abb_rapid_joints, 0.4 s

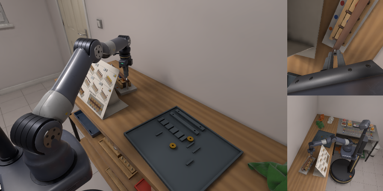R joints -28 68 26 0 86 84, 642 313 135, 0 -1 -100, 83 56 0, 14. Torso joints 575. Base. Camera 70 -501 649, 55 61 -57, 74 -67 0
MoveAbsJ [-28.4,68.0,26.1,-0.3,85.8,84.4], vmax, fine, tool0;
g_MoveTo 14.5;
Set_torso [574.9];
Set_base [0.0,0.0,0.0];

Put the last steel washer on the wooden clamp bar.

MoveAbsJ [-28.3,68.3,26.6,-0.3,85.1,84.4], vmax, fine, tool0;
g_MoveTo 11.6;
Set_base [0.0,0.1,0.0];
